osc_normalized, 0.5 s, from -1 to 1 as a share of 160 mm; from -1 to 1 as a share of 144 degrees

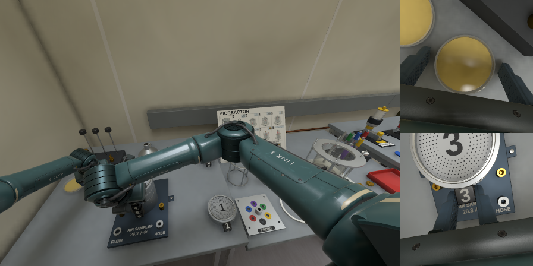R 440 77 127, 38 -6 -92, -17 -99 0, 25. L 683 245 23, 41 11 -91, 27 -96 1, 100. Base. Camera 112 -30 571, 78 -28 -56, -34 -94 0

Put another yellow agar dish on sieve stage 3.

[0.001, -0.001, 0.005, 0.000, 0.000, 0.000, 0.21, -0.003, -0.001, 0.006, 0.000, 0.000, 0.000, -0.51, 0.000, 0.000, 0.000]
